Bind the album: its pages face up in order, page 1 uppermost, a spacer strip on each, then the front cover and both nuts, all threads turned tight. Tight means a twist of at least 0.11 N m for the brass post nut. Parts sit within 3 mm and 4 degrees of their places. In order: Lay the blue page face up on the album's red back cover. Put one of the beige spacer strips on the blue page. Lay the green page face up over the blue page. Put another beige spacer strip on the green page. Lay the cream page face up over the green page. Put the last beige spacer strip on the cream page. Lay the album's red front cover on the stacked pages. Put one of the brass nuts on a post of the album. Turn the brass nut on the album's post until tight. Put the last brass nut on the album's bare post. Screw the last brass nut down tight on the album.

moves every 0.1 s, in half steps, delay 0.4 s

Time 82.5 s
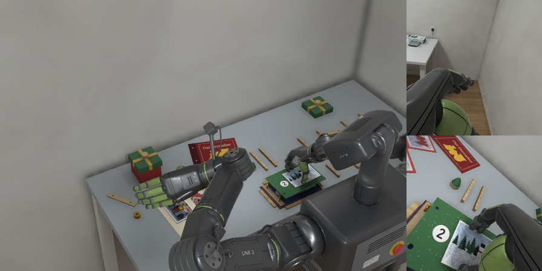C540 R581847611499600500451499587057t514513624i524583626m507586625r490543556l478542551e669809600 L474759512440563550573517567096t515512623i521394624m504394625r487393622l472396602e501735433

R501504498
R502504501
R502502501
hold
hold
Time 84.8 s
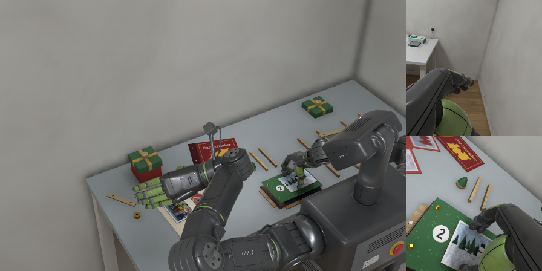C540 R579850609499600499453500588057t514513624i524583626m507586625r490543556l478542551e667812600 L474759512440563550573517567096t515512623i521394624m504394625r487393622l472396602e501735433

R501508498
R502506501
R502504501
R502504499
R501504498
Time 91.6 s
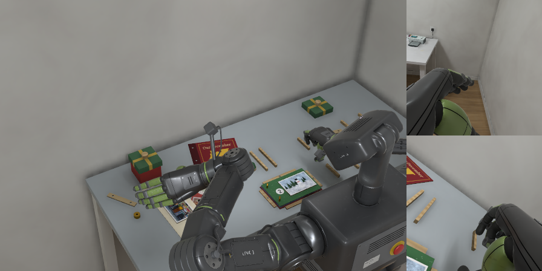C540 R600839640483592535456461581029t516513613i517570608m506543575r490540566l478539559e696799590 L474759512440563550573517566096t515512623i521394624m504394625r487393622l472396602e500735433

R559510590473500494500t500503499r500500501
R556510587468500497500t500502499i500499500r499500500
R551514583466498501500t500502500i500501500m500500501r499500500
R547522576466498503500t500501500r500500499
R540532564468498501500r501500500
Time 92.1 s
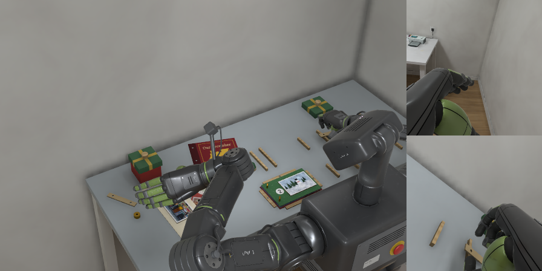C540 R616841664487595527455470584021t517521607i517569607m506543574r490540566l478539559e697794591 L474759512440563550573517566096t515512623i521394624m504394625r487393622l472396602e501735433

R525538536481498501500
R511536514494500500500
R506522502498500499500
R502506499
hold
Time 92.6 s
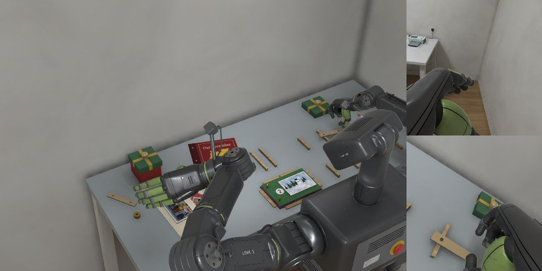C540 R628847684486599497453496588018t516524606i517570608m506543575r490540566l478539559e684796599 L474759512440563550573517566096t515512623i521394624m504394625r487393622l472396602e501735433

hold
hold
hold
hold
R499496498
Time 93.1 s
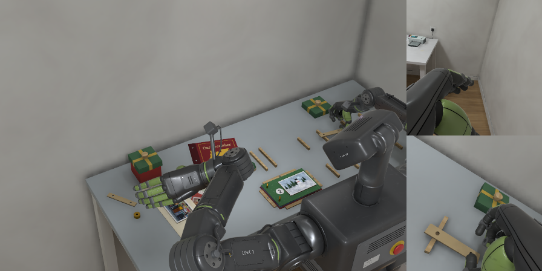C540 R629852685486599496453498588018t516524606i517570608m506543575r491540566l478539559e683797599 L474759512440563550573517566096t515512623i521394624m504394625r487393622l472396602e501735433

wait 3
R502510499502500501500e502498501
R504524499
R504530501502500501500
R500530500
R501520498
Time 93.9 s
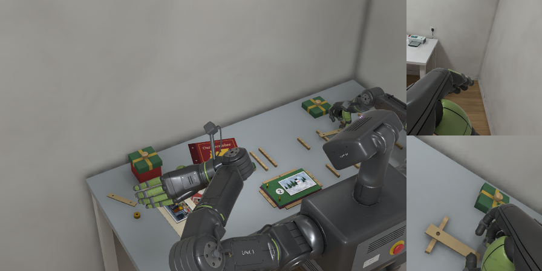C540 R629852684486599496453497588018t516524606i517570608m506543575r491540566l478539559e683797599 L474759512440563550573517566096t515512623i521394624m504394625r487393622l472396602e501735433

hold
hold
hold
R498500499
R498504499
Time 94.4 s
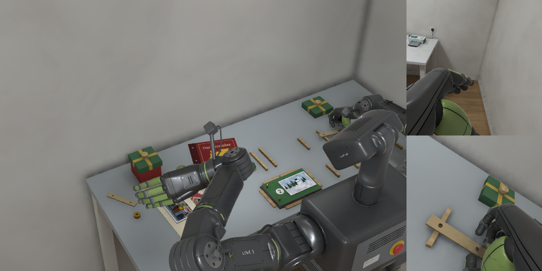C540 R630859685486599497453496588018t516524606i517570608m506543575r491540566l478539559e682799599 L474759512440563550573517566096t515512623i521394624m504394625r487393622l472396602e501735433

R497506497
R499506498
hold
hold
hold
Rt501505500i501495500
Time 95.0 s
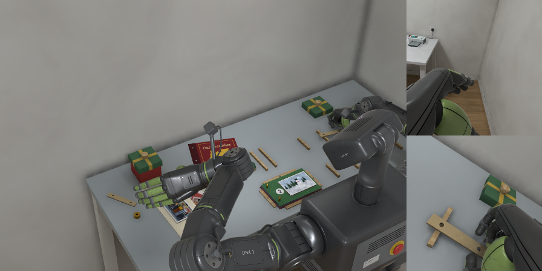C540 R629860685486599497453496588018t516524606i517570608m506543575r491540566l478539559e681800599 L474759512440563550573517566096t515512623i521394624m504394625r487393622l472396602e501735433

hold
Ri501495500
Ri500495500
Rt500501500i500495500
Rt500502500i500495500
Rt500503500i500495500
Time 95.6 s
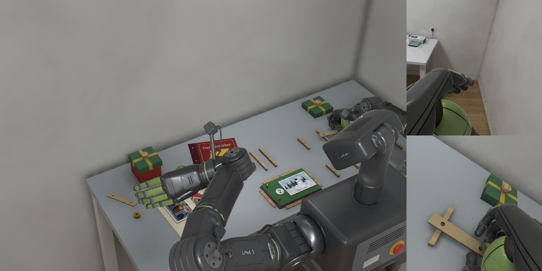C540 R629861685486599497453496588012t517528606i518566608m506543575r491540566l478539559e681800599 L474759512440563550573517566096t515512623i521394624m504394625r487393622l472396602e501735433

Rt500504500i500495500
Rt500501500i500499500
Rt501502498i501497498m500500499r500500499
Rt501504497i501495496m500500497r500500497l501500497
Ri501495497
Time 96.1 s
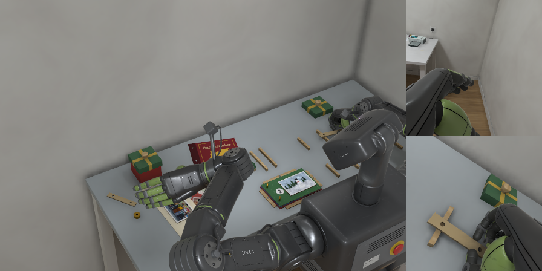C540 R629861685486599497453496588006t517531607i518560608m506543574r491540566l478539559e681800599 L474759512440563550573517566096t515512623i521394624m504394625r487393622l472396602e501735433

Rm500500497r500500497
Rt500503498m500500497r500500497l501501497
Rm500500497
Rm500500497r499500497l500500498
Rm500500497r499500497l500500498
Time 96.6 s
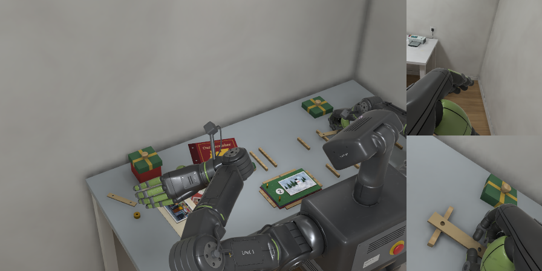C540 R629861685486599497453496588005t518531607i518560608m506543572r491540563l479539557e681800599 L474759512440563550573517566096t515512623i521394624m504394625r487393622l472396602e501735433

hold
R500496500m501500497r500501498l500501498
R500494500
R501490498
R501484498m500501498r500501499l500501499
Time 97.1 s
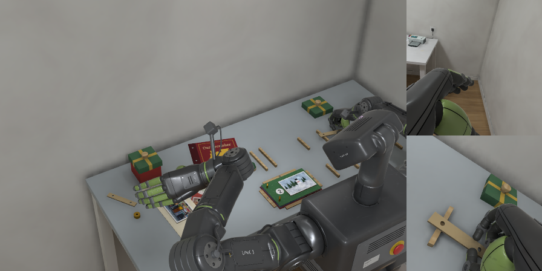C540 R629861685486599497453496588005t518531607i518560608m506543567r490540559l479540553e681800599 L474759512440563550573517566096t515512623i521394624m504394625r487393622l472396602e501735433

R501480498
R498470499
R500454500m500501500r500502499
R491444489502494499500
R476440474502486499500
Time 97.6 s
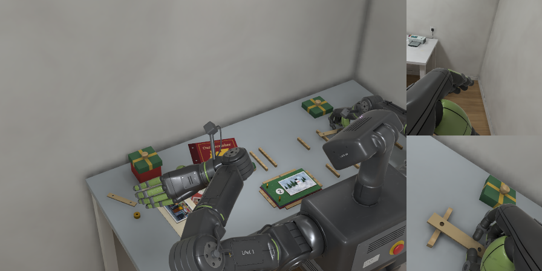C540 R629859685486599497453496588006t518531607i518560608m507544563r490541557l478541551e682799599 L474759512440563550573517566096t515512623i521394624m504394625r487393622l472396602e501735433

R458452459502476499500
R447476445504468499500
R439494438504464499500e507498496
R437498436504464499500e502498501
R437498436504464499500
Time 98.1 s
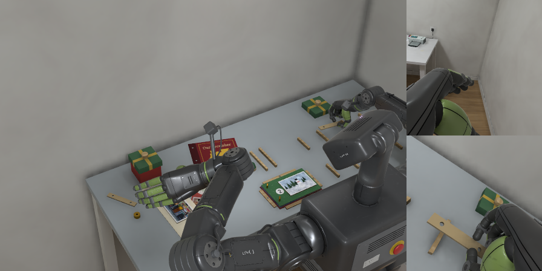C540 R626846681487599497447495585006t518531607i518560608m507545563r490543556l478541551e686795598 L474759512440563550573517567096t515512623i521394624m504394625r487393622l472396602e501735433

R437500436502464499500
R437498438502462499500
R437498438502462499500
R437498436502464499500
R437498436502464499500
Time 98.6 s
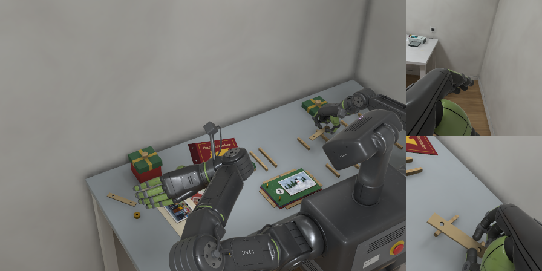C540 R611845666489599498424493565006t518531607i518560608m507545563r490543556l478541551e687795598 L474759512440563550573517567096t515512623i521394624m504394625r487393622l472396602e501735433

R437498438502462499500e471504513
R437498438502462499500
R437498438502464499500
R437500436502464499500
R439498437502464499500
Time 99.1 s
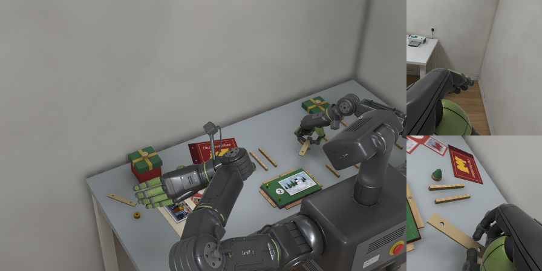C540 R594845649492600498406493535006t518531607i518560608m507545563r490543556l478541551e682797600 L474759512440563550573517567096t515512623i521394624m504394625r487393622l472396602e501735433

R439498437502464499500
R439498438502464501500
R439500438500464500500e440506512
R439500438501464498500e436502511
R437498436502462499500e431502509
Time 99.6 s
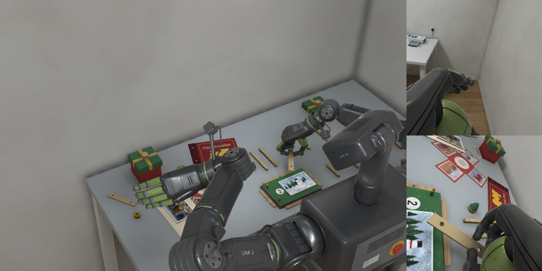C540 R575845631495600499400495497006t518531607i518560608m507545563r490543556l478541551e668800604 L474759512440563550573517567096t515512623i521394624m504394625r487393622l472396602e501735433

R441504439502464499500
R444516440501466498500
R457526454501474498500
R478534475501486498500
R496528493
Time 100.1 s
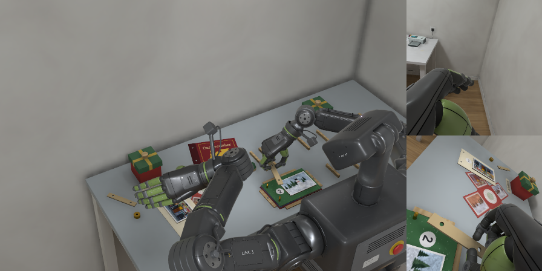C540 R559845616497600499406497466006t518531607i518560608m507545563r490543556l478541551e654801606 L474759512440563550573517567096t515512623i521394624m504394625r487393622l472396602e501735433

R502514499
hold
hold
hold
R507496498499496498500
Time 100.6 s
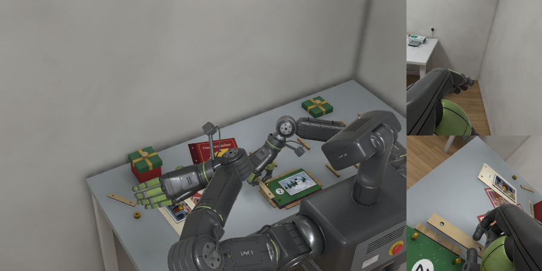C540 R550852606499600499414499448006t518531607i518560608m507545563r490543556l478541551e642805605 L474759512440563550573517567096t515512623i521394624m504394625r487393622l472396602e501735433

R516496496497492495500
R531496494
R543498496
R537498496
R520498497t499503497
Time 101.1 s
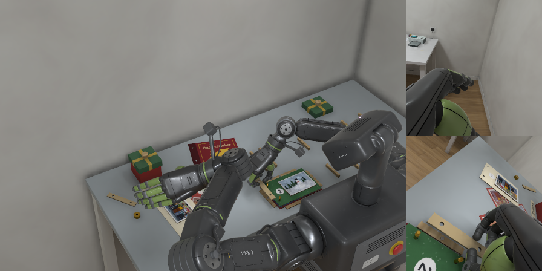C540 R551853606501600498416500446006t518531607i518560608m507545563r490543556l478541551e642805605 L474759512440563550573517567096t515512623i521394624m504394625r487393622l472396602e501735433

R507500498
R502504499
R502506499
R502506499
R502504501
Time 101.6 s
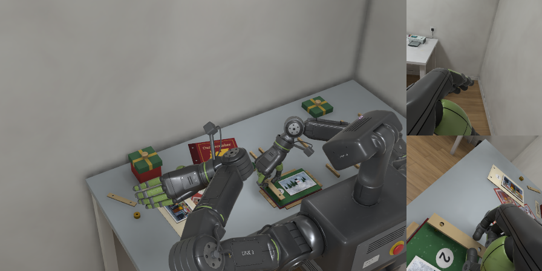C540 R558853605501600498416500446006t518532607i518560608m507545563r490543556l478541551e648806605 L474759512440563550573517566096t515512623i521394624m504394625r487393622l472396602e501735433

hold
hold
hold
hold
R501498496
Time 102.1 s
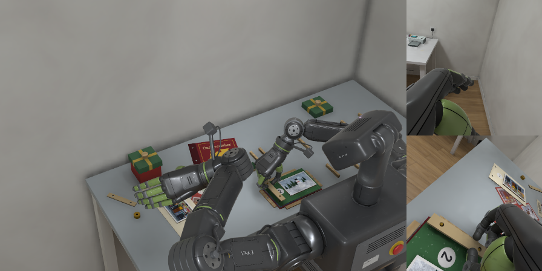C540 R558854605501600498416500446006t518532607i518560608m507545563r490543556l478541551e648806605 L474759512440563550573517567096t515512623i521394624m504394625r487393622l472396602e501735433

R503500497500502500500
R502504499500504500500
R502506501500502500500
R501504498500496500500
R501502498
R504500499500502500500
R504504501
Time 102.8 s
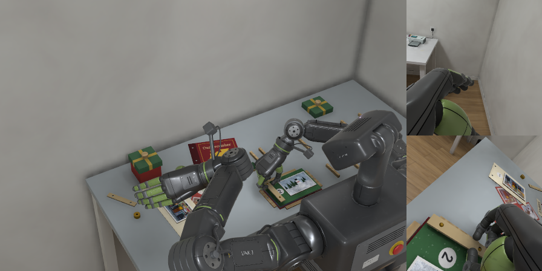C540 R558855605501600498415500447006t518532607i518560608m507545563r490543556l478541551e649807605 L474759512440563550573517567096t515512623i521394624m504394625r487393622l472396602e501735433

R502506501
R501508498500498500500
R501508498
R502508499
hold
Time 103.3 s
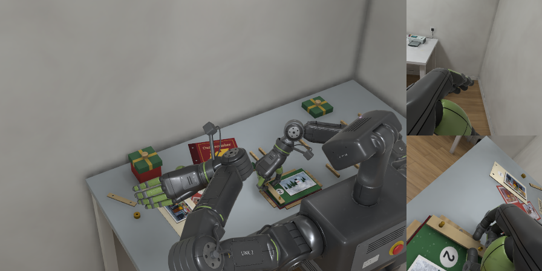C540 R558857605502600498415500447006t518532607i518560608m507545563r490543556l478541551e648807605 L474759512440563550573517567096t515512623i521394624m504394625r487393622l472396602e501735433

R502502501
R502502501
R502504499
R502504499
R502498501
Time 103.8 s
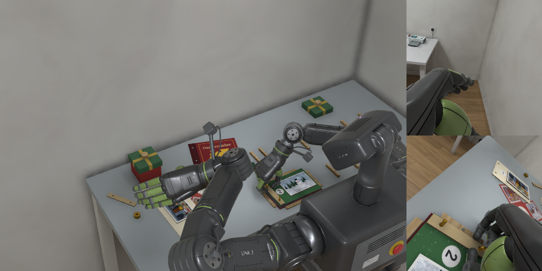C540 R558859605502600498416500446006t518532607i518560608m507545563r490543556l478541551e648808604 L474759512440563550573517567096t515512623i521394624m504394625r487393622l472396602e501735433

hold
hold
R502498499
hold
hold
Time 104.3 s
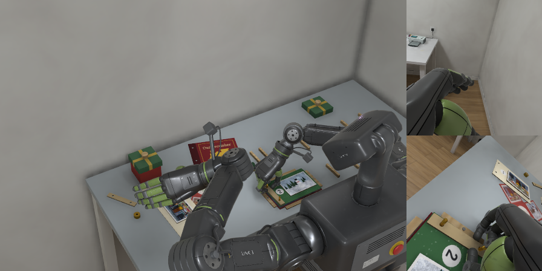C540 R558859605502600498416500446006t518532607i518560608m507545563r490543556l478541551e648809604 L474759512440563550573517567096t515512623i521394624m504394625r487393622l472396602e501735433

Rt499502499i500495498
Rt499501499i500498499
Rt500499500i500501500
Rt500497501i500503500
Rt500495501i500505500
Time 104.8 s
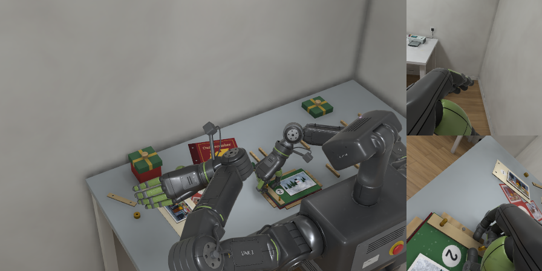C540 R558859605502600498416500446006t518532607i518560608m507545563r490543556l478541551e648809604 L474759512440563550573517567096t515512623i521394624m504394625r487393622l472396602e501735433

Rt500495500i499507500m500499504r500498504l500500502
Rm500499506r500499504l500499503
Rt500498499m500500506r500498507l501498506
Rm499500506
Rm499499505r500499505l500500503
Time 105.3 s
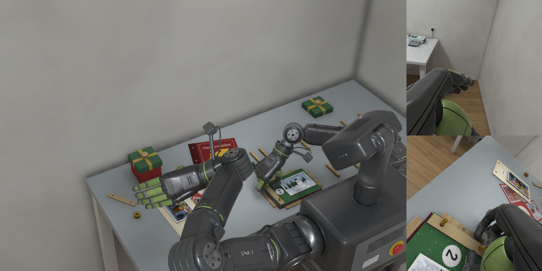C540 R558859605502600498416500446013t517527607i518566608m507545564r490542557l478541551e648809604 L474759512440563550573517567096t515512623i521394624m504394625r487393622l472396602e501735433

Rr500500502l500500502
Rm500500503r500500502l500500502
R502498499m500501504
R502488499
R502478501m500501503
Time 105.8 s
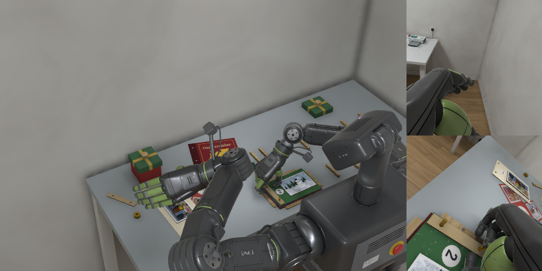C540 R558859605501600498416500446016t517525606i517568608m506543572r490540565l478540558e648808604 L474759512440563550573517567096t515512623i521394624m504394625r487393622l472396602e501735433

R502460501
R502446499m500500499
R500448500
R502458501
R502474499
